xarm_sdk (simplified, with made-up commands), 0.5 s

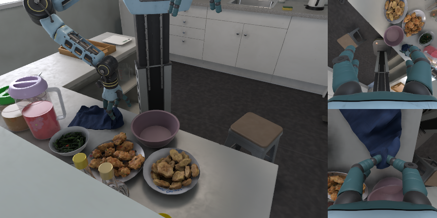R 312 -271 87, -2 2 -100, -64 77 2, 0, tips 19 -6 130, 19 10 130, -19 69 130, -19 -37 131. L 495 -5 535, 0 0 -100, 0 -100 0, 112, tips 19 66 131, 19 -66 131, -19 -66 131, -19 66 131. Camera 1120 -270 678, -77 21 -60, 27 96 -1
right.set_servo_cartesian([312.4, -270.8, 87.0, 178.7, -0.2, -140.3])
right.set_gripper_position(0)
right.move_thumb(18.8, -6.2, 129.8)
right.move_index(18.6, 9.8, 129.7)
right.move_middle(-18.6, 68.7, 129.9)
right.move_ring(-18.6, -37.0, 130.8)
left.set_servo_cartesian([495.2, -5.2, 534.9, -179.9, 0.1, 0.0])
left.set_gripper_position(850)
left.move_thumb(18.6, 66.1, 131.0)
left.move_index(18.6, -66.1, 131.0)
left.move_middle(-18.6, -66.1, 131.0)
left.move_ring(-18.6, 66.1, 131.0)

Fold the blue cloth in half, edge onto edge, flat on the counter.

right.set_servo_cartesian([331.4, -249.1, 59.0, 180.0, 0.0, -140.2])
right.move_thumb(18.9, -0.5, 126.8)
right.move_index(18.6, -2.1, 124.3)
right.move_middle(-18.6, 68.0, 129.9)
right.move_ring(-18.6, -37.3, 130.8)
left.set_servo_cartesian([495.2, -5.1, 534.8, -179.9, 0.1, 0.1])
